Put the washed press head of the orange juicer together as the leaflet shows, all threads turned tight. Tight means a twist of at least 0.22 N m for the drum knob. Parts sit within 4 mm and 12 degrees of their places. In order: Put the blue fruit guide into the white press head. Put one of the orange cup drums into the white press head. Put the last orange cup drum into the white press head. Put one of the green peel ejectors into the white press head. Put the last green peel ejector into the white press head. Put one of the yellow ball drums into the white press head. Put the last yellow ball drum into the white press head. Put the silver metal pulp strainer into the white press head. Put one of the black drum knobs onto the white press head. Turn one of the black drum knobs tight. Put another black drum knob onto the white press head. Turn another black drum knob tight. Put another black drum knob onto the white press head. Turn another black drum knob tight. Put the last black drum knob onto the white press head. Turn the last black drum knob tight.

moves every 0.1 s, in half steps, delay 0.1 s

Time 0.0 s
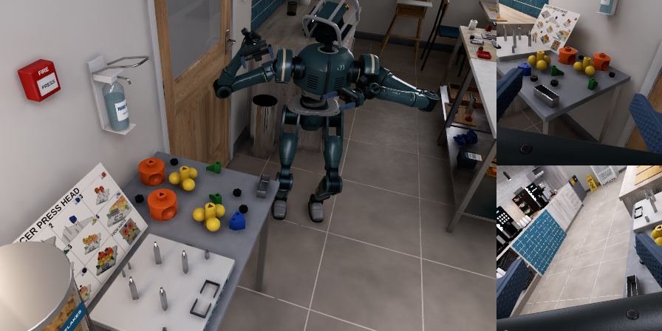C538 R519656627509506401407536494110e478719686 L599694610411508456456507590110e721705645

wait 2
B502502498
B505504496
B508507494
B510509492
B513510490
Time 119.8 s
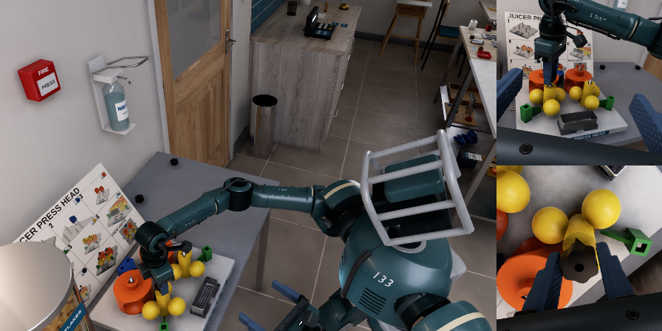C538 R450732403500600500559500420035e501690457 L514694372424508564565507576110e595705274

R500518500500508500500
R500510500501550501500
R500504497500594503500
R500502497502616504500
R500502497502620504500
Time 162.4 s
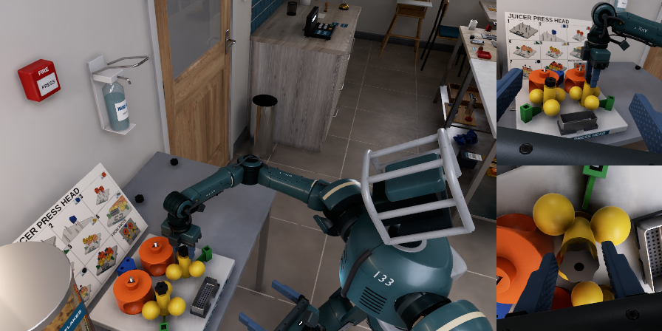C538 R461736436500600500596500473046e510694491 L514694372424508564565507576110e596705274

R500500500499384499500e500492500 Le499500501
R500500500498380496500
R500498500498380496500
R500500500497380497500
R500500500499378499500
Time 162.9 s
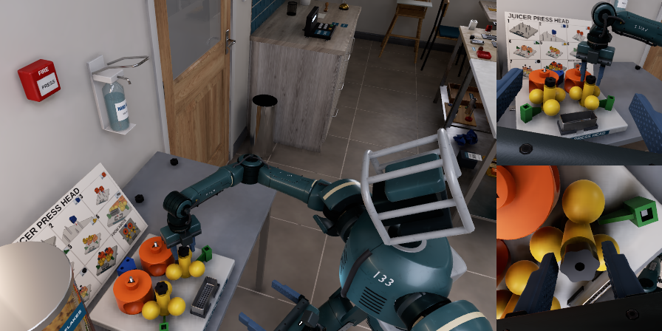C538 R461735436500600500568500573046e511693492 L514694372424508564565507576110e596705274

R500500500499380499500
R499500499498378496500
R500500500498380496500
R500500500497378497500
R500500500499380499500
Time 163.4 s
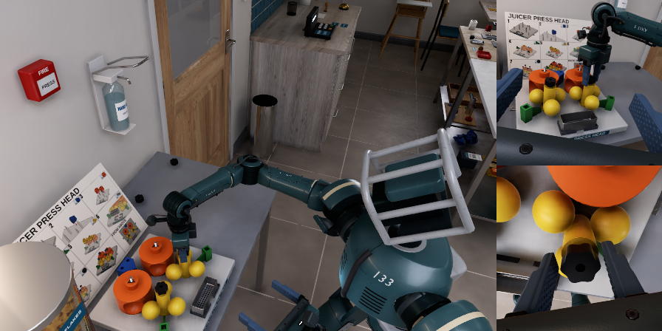C538 R461736436500600500464500593046e510694491 L514694372424508564565507576110e596705274

R500500500499380499500
R500500500498380496500
R500500500498380496500e500492500 Le499500501
R500500500498378496500
R500498500497378497500
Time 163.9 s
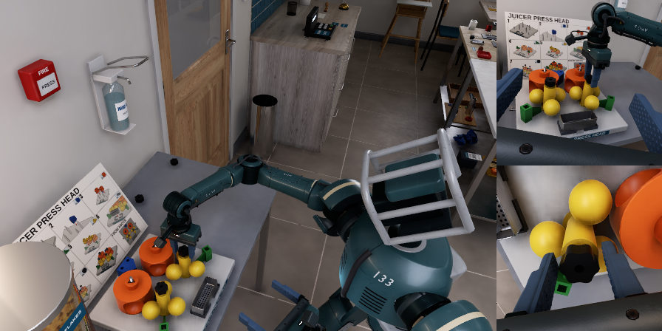C538 R461736436500600500400500508046e510693491 L514694372424508564565507576110e596705274

R500500500497380497500
R500500500499380499500
R500500500499378499500
R500500500498380496500
R500500500498380496500
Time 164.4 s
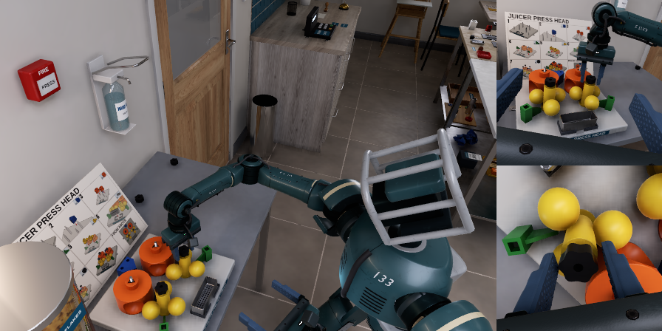C538 R461735436500600500449500414046e511693492 L514694372424508564565507576110e596705274

R500500500498380496500
R500500500499380499500
R500500500499380499500
R500498500500388497460
R500498500500428497460
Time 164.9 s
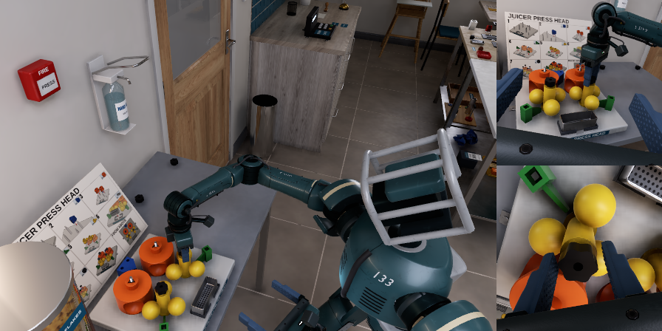C538 R461735436500600500553500415045e510694491 L514694372424508564565507576110e596705274

R500500500499474499460
R500500500500496500464
R500500500500508500500
R500500500500550500500e501492501 Le499500501
R500500500501596501500
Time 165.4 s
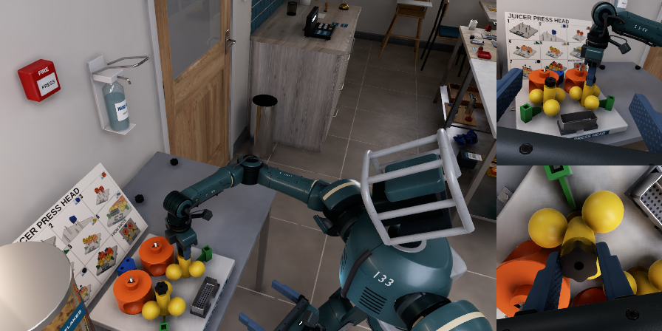C538 R461735436500600500550500414035e510693491 L514694372424508564565507576110e596705274

R500500500502618504500
R500500500504620504500
R500500500504620504500
R500500500503620503500
R500500500504620501500
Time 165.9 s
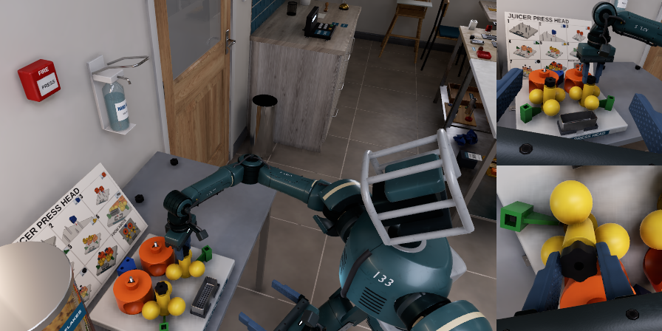C538 R461735436500600499446499416035e511694492 L514694372424508564565507576110e595705274

R501500499504622501500
R500500497503622503500e500494497
R500500497503620503500
R499500499503620503500
R499500499502620504500
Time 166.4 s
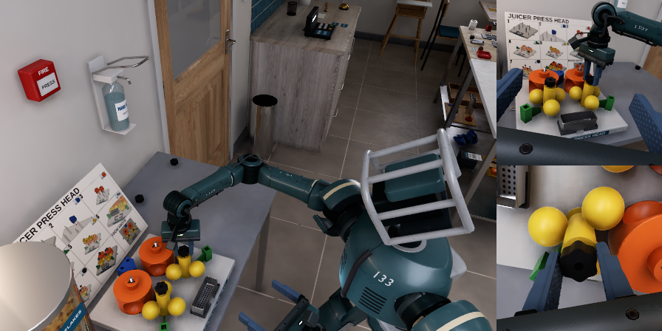C538 R461735436501600500401501512035e510693491 L514694372424508564565507576110e595705274

R499500499502620504500
R499502499503622506500
R499502499503620506500e500494500 Le499500501
R499500499504622504500
R499500499504620504500
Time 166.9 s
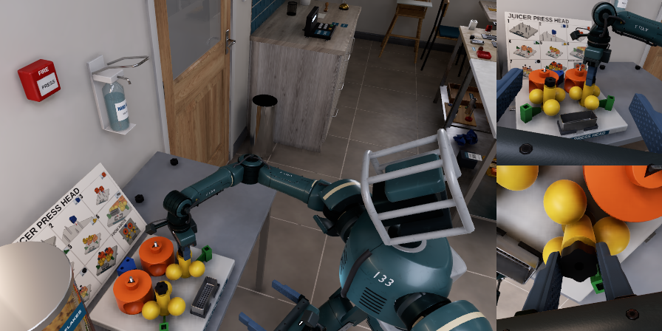C538 R461735436501600499467501594035e511693492 L514694372424508564565507576110e595705274

R499500499504620504500
R499500499504622504500
R499500499504622504500
R499500499504620501500
R499500499504620501500e500496497
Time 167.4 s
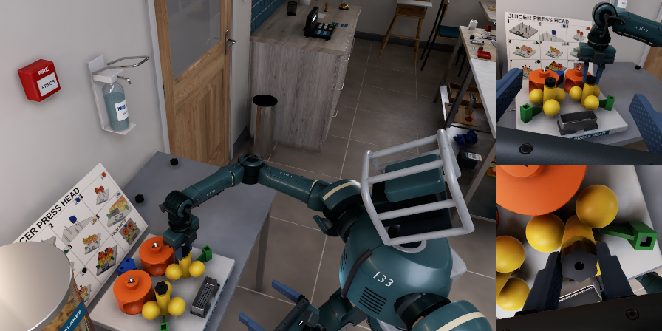C538 R461735436500600499570501571034e511694492 L514694372424508564565507576110e595705274

R499500499503622503500
R500500500503620503500
R500500500503622503500
R500500500503612503500
R500500500502570504500
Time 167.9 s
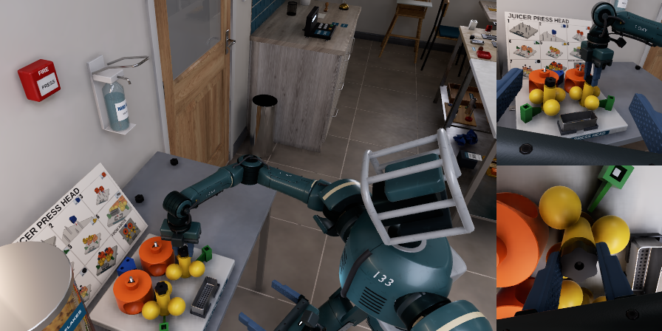C538 R461736436501600500595499470034e510694491 L514694372424508564565507576110e596705274

R500500500500528503500
hold
R500500500501500501500
R500500500501498501512
hold
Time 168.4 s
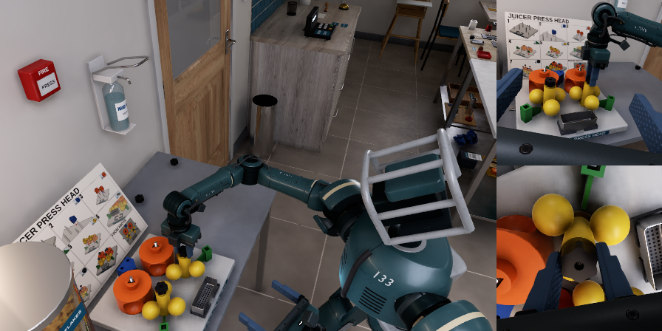C538 R461736436500600500591500459038e510694491 L514694372424508564565507576110e596705274

hold
hold
R500500500500494500500
R500500500499458499500
R500500500499416499500e500492500 Le499500501
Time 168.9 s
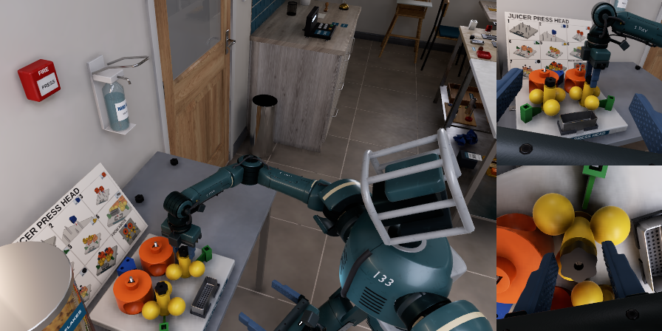C538 R461736436500600500596500471046e510694491 L514694372424508564565507576110e596705274

R499500501500396497500
R500498500500394497500
R500500500497396497500
R500500500497394497500
R500500500499394499500
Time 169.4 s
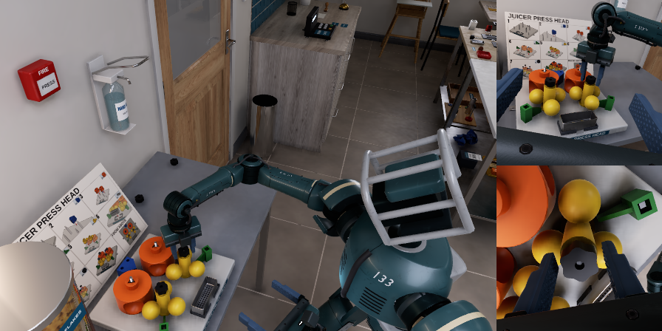C538 R461735436500600500578500563046e511693492 L514694372424508564565507576110e595705274

R500500500500394497500
R500500500500394497500
R500500500498394496500
R500500500497394497500
R500500500497394497500
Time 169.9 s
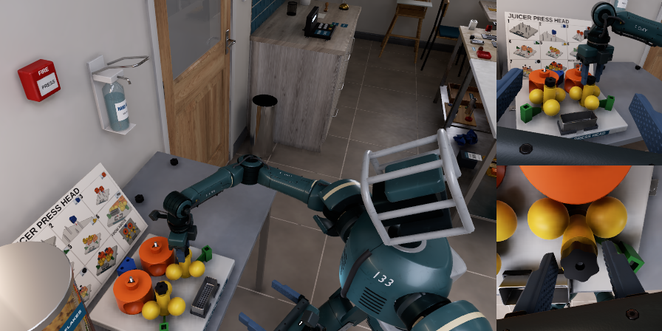C538 R461735436500600500492500600046e510694491 L514694372424508564565507576110e596705274

R500500500499392499500
R500498500499400499460
R500498500499438499460e501494499
R500500500500476500460
R500500500500496500465
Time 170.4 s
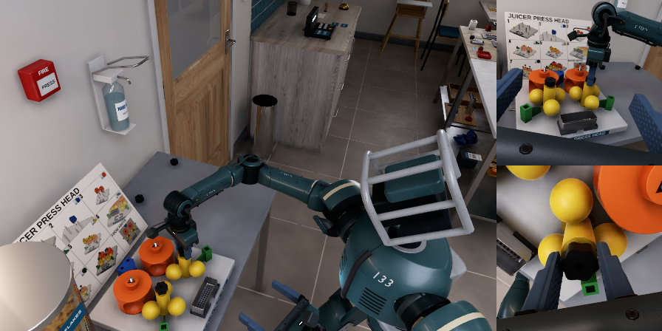C538 R461735436500600500431500572035e511693492 L514694372424508564565507576110e595705274

R500500500500508500500
R500500500501548501500
R500500500501588501500
R500500500503606503500
R500500500503610503500
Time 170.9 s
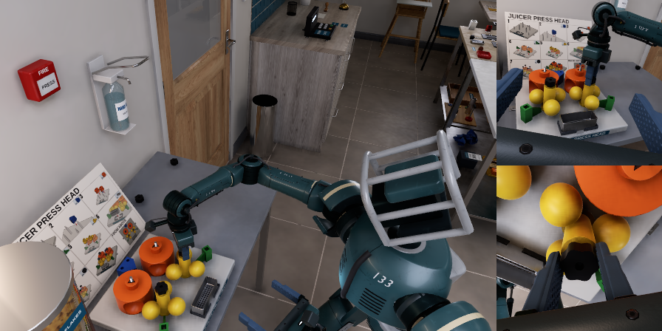C538 R461735436501600499477501597034e511694492 L514694372424508564565507576110e595705274

R500500500504612504500
R500500500504612504500e500494500
R500500500506610503500
R500500500506612503500
R500500500506612503500
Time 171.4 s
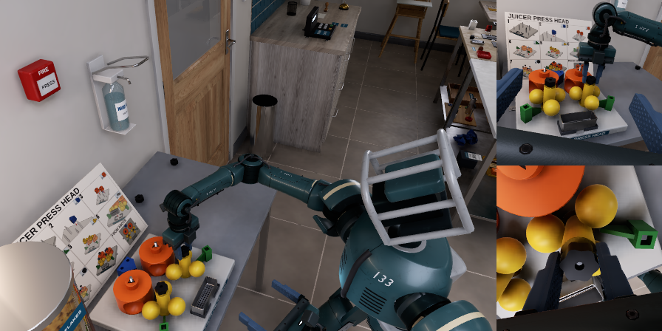C538 R461735436500600499571501571035e511693492 L514694372424508564565507576110e595705274

R501500499504606501500
R501500496501568501500
R500500497501528499500
hold
hold
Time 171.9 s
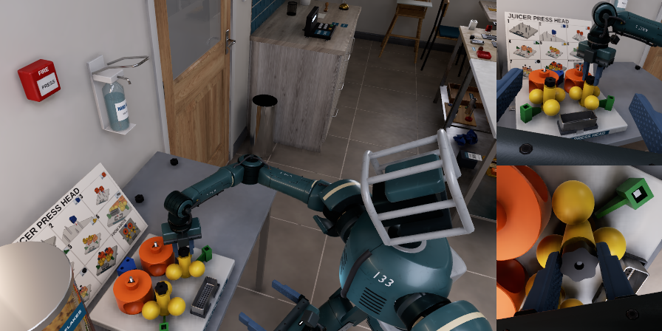C538 R461735436499600500596501528035e511694492 L514694372424508564565507576110e595705274

R500500500501502499515
hold
hold
R500500500
R500498500
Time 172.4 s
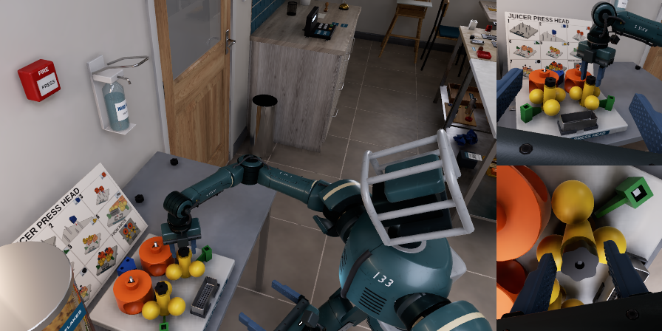C538 R461735436500600500596500527050e510694491 L514694372424508564565507576110e595705274

R500486500
R500472500
R499460499
R499458499500500500510
R500466500
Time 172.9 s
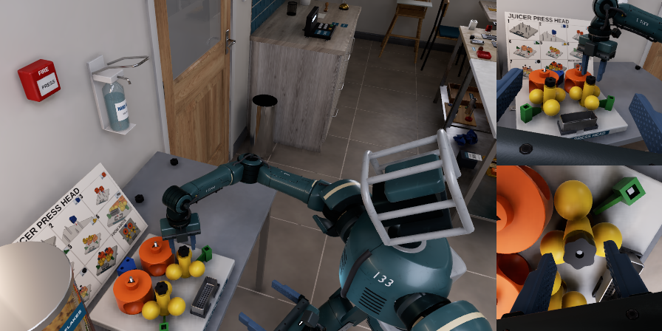C538 R461728436500600500596500527052e510691490 L514694372424508564565507576110e595705274

R500478500
hold
R500498500
hold
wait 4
B500496502
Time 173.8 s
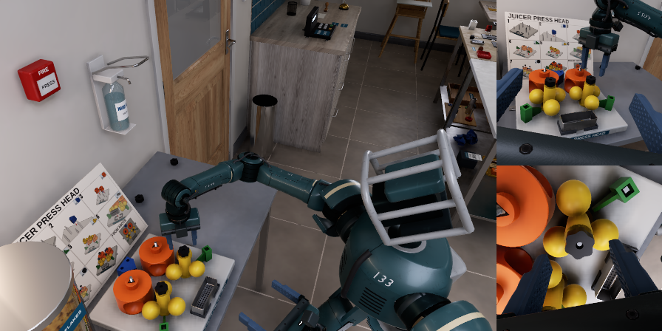C538 R461725436500600501596500527060e510690490 L514694372424508564565507576110e595705274

B500491506
B500486509
B501481511
B501477513
B501473515
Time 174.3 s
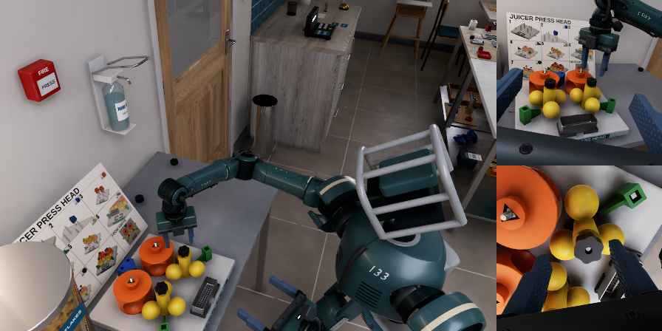C538 R457725438500600501595500530060e504690494 L512694376422508562562507578110e597705281

B501470517
B501467519
B501465520
B501463521
B502463522
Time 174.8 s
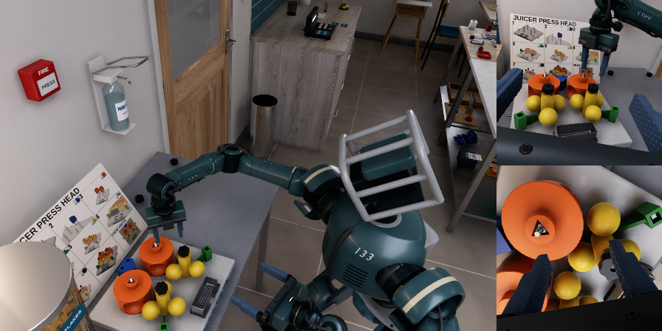C538 R448725444500600501593500537060e491690502 L507694386417508556556507582110e598705297

B502463522
B502463522
B501463521
B501465520
B501468519
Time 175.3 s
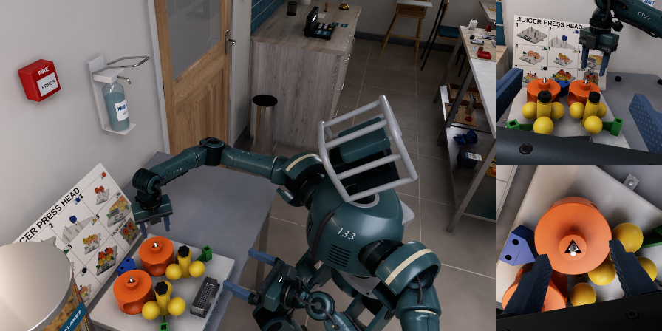C538 R437725449500600501590500544060e475690510 L501694396413508549549507587110e599705314

B501471517
B501474515
B501478513
B501482511
B500486508
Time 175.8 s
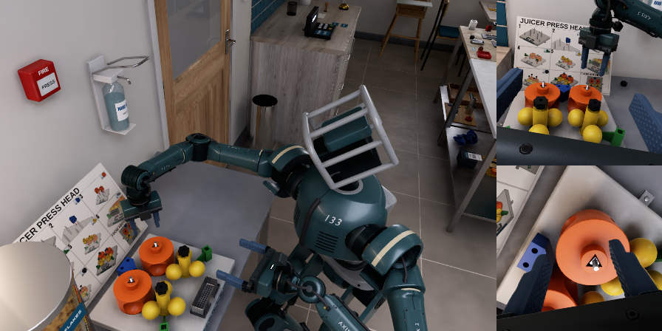C538 R429725451500600501587500549060e464690515 L496694402411508544545507589110e598705326

B500491505
hold
hold
hold
hold
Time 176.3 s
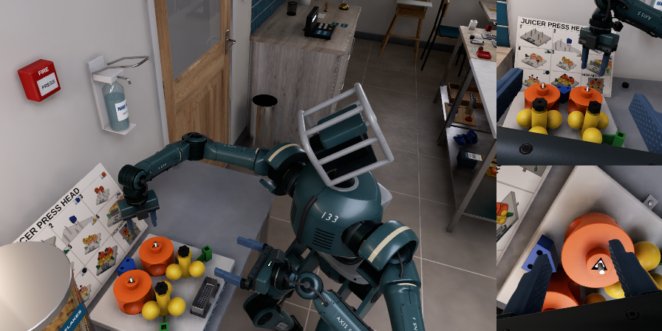C538 R428725452500600501587500550060e462690516 L496694403410508543544507590110e598705328

hold
hold
R494496521501490501500
R485494546506480503500
R474498572509468505500
R468504590510458507500
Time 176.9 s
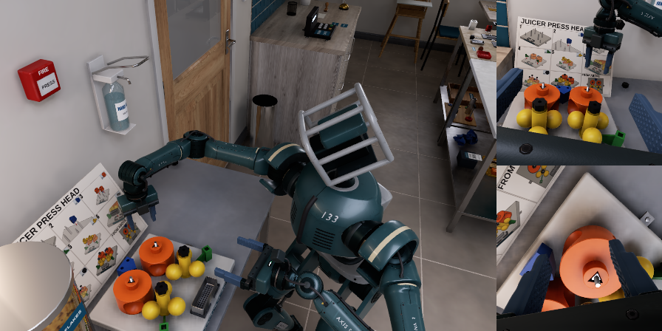C538 R425724460497600504579500561060e464690521 L496694403410508543544507590110e598705328

R464508600509454508500
R462510599509454508500
R462514599509452511500
R465518596507452512500
R464520597506454511500
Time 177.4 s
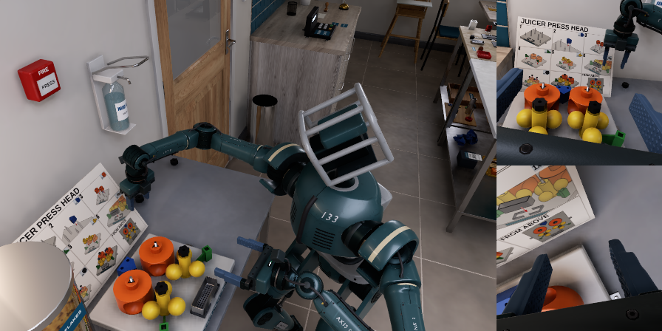C538 R415728487483598508546501589060e471692539 L496694403410508543544507590110e598705328

R464522595506454511500
R464526595505454513500
R465530593502454513500
R466536589502454513500
R467542585500458511500
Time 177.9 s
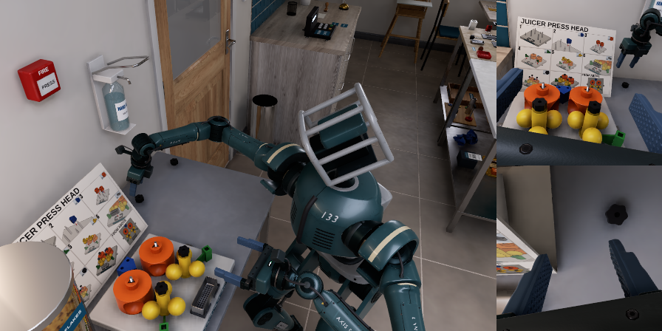C538 R405735512469595502506500600060e483694554 L496694403410508543544507590110e598705328

R474548572499464510500
R481552556500472508500
R488544533500482506500
R495532514
R500518503
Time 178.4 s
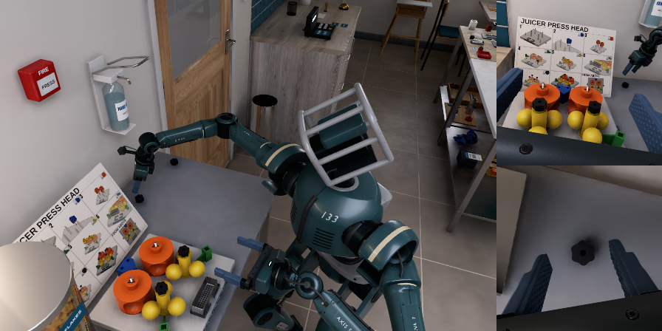C538 R400747524463593494484500599060e489694559 L496694403410508543544507590110e598705328

R500506500500500500500
hold
hold
R501516499500510500500
R503534497501520501500
R503546497501520501500
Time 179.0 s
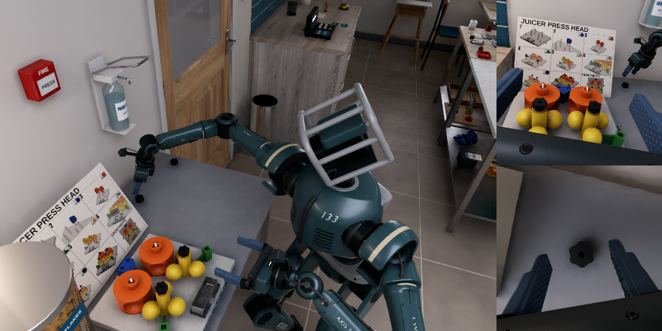C538 R400750524463593496489500599060e488695558 L496694403410508543544507590110e598705328

R501550499499516501500
R501546501499510501500
R501542501
R500534500
R500526500
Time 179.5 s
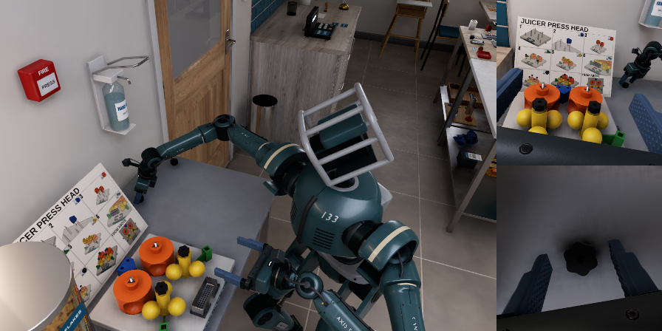C538 R400762524462593500499500600060e487696557 L496694403410508543544507590110e598705328

R501514499
hold
hold
R499500501500500500460
R499500501500500500460
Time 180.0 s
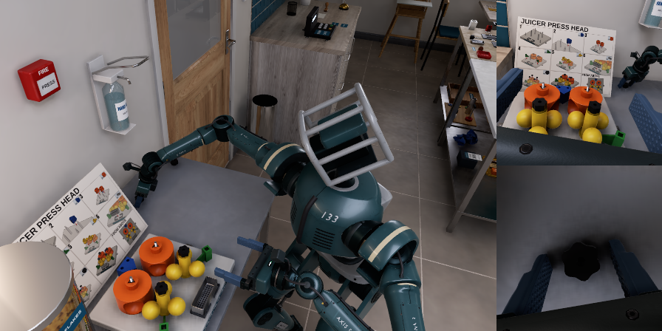C538 R401765524462593500499500600059e487696557 L496694403410508543544507590110e598705328

R500500500500500500460
R500498500500500500460
R500500500500500500463
R500500500
R500496500
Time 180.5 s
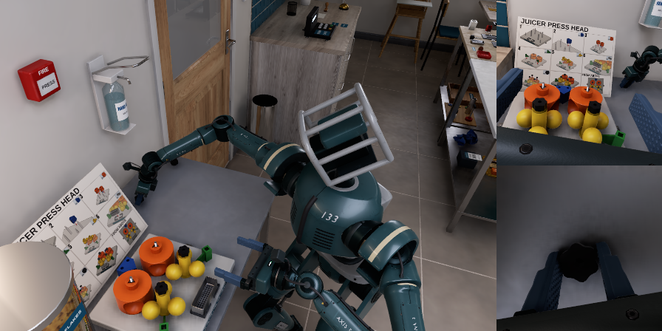C538 R400765524462593499499500600035e487696557 L496694403410508543544507590110e598705328

R500476500
R500454500
R501438499
R500430497
R499442499
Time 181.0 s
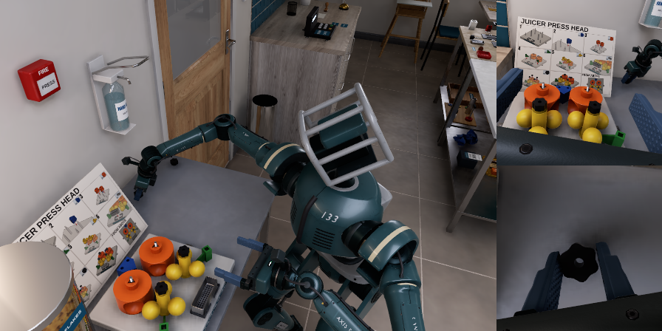C538 R401755524462593499499500600035e488695558 L496694403410508543544507590110e598705328

R499460499
R500482500
hold
hold
hold
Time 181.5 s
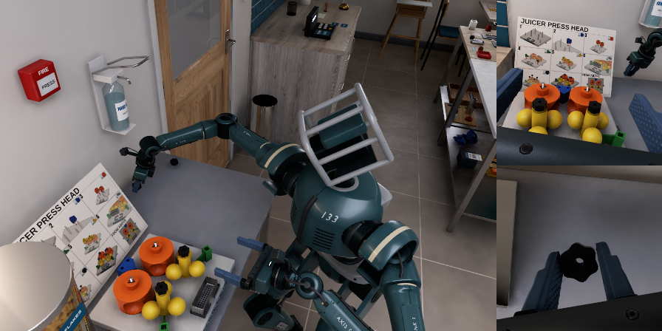C538 R401747524462593500499500600035e488695558 L496694403410508543544507590110e598705328

hold
R501478493500498500500
R502456480500494500500
R507442454499482499500
R512438429500470497500
R517444409501462499500
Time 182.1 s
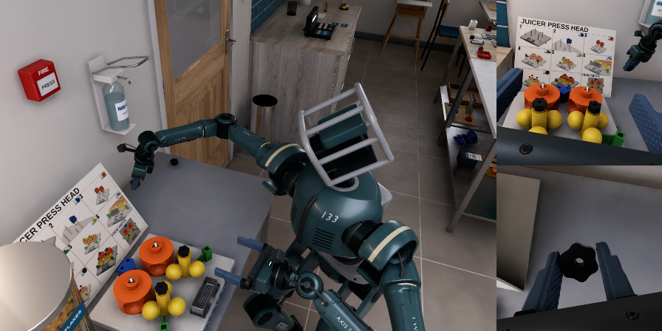C538 R402736515463593495486500599035e487694557 L496694403410508543544507590110e598705328

R519456397500458500500e474492475 Le501500499
R520466393499454499500
R519470395499454499500
R522476392499454499500
R522478392499454499500
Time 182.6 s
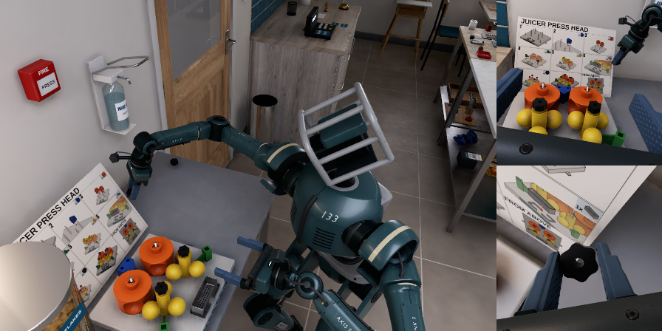C538 R408726487468593481447500585035e478693549 L496694403410508543544507590110e598705328

R523480390499452499500e466492452
R523484390499454499500e464488447
R523486390499454499500
R525488389499452499500
R525488392499452499500
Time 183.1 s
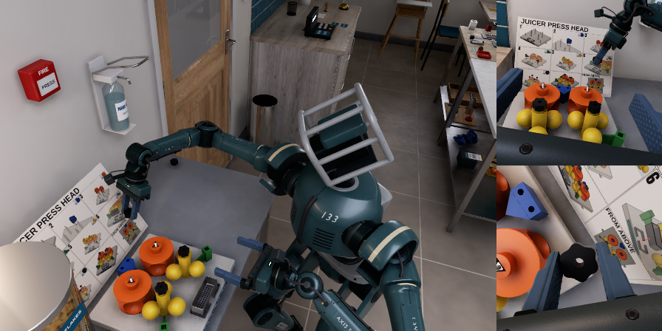C538 R415722457480593469416500554035e468691533 L496694403410508543544507590110e598705328

R525490392499454499500
R525492392500454500500
R525494394499454501500
R524494402497456500500
R521496416499462499500
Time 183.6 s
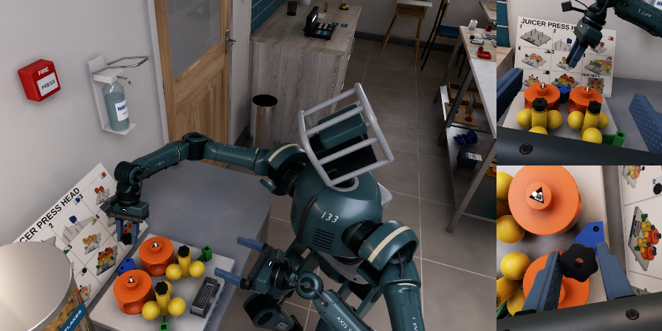C538 R422719429495593463401500514035e461690512 L496694403410508543544507590110e598705328

R516498436500472500500
R511498459500482500500
R505498480
hold
hold
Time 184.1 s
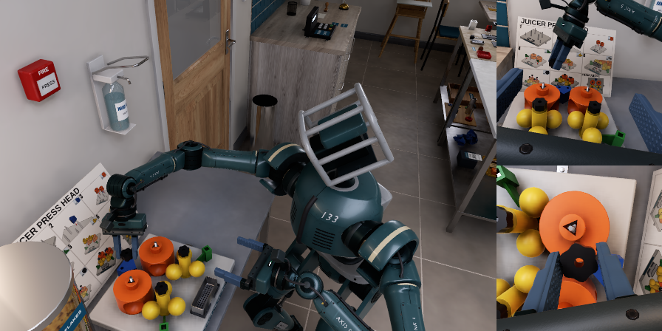C538 R425719419501593463400500499035e460689502 L496694403410508543544507590110e598705328

R499500501500500500500
hold
hold
R505498480
R511500461
R514512458
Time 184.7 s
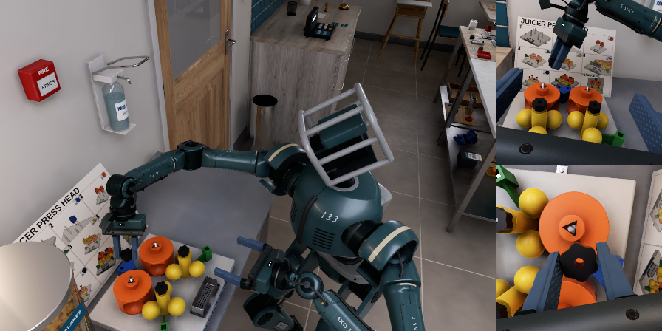C538 R425719416501593463400500499035e460689499 L496694403410508543544507590110e598705328

R512528467
R505538480499500501500
R501540490
R501534499
R500526500
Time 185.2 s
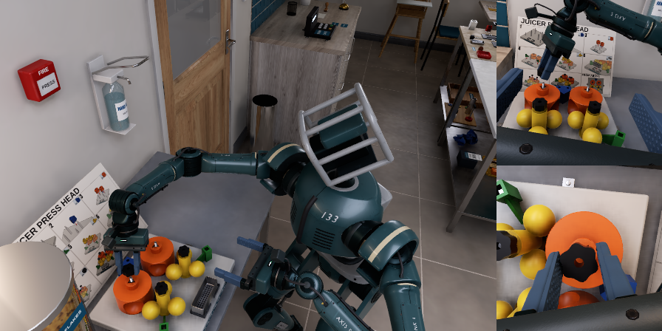C538 R427727410500593462400500499035e460693497 L496694403410508543544507590110e598705328

R500522500e500504503
R500520500e500502503
R501520501
R501528501501502499500
R500530500503512497500
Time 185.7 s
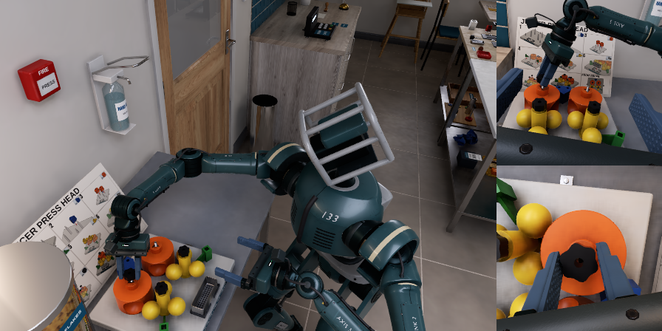C538 R427730410499592461400499499035e460694498 L496694403410508543544507590110e598705328

R499528501504528498500
R499528501504546498500
R499528501504558498500
R499528501504564498500
R500528503503566497500
